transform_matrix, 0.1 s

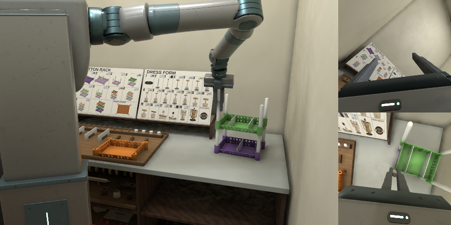R 297 -718 228, 23 -13 -96, -49 -87 0, 15. L 524 67 347, 74 -56 37, -57 -25 78, 128. Base. Camera -1023 -166 624, 93 -22 -28, -23 -97 0
right matrix: 0.837 -0.495 0.233 0.297 -0.478 -0.869 -0.128 -0.718 0.266 -0.004 -0.964 0.228; gripper: 0.015
left matrix: 0.342 -0.573 0.745 0.524 0.791 -0.252 -0.557 0.067 0.507 0.780 0.367 0.347; gripper: 0.128
base: 0.000 0.000 0.000

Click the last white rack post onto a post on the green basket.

right matrix: 0.836 -0.495 0.238 0.297 -0.476 -0.869 -0.137 -0.719 0.275 0.001 -0.962 0.224; gripper: 0.026
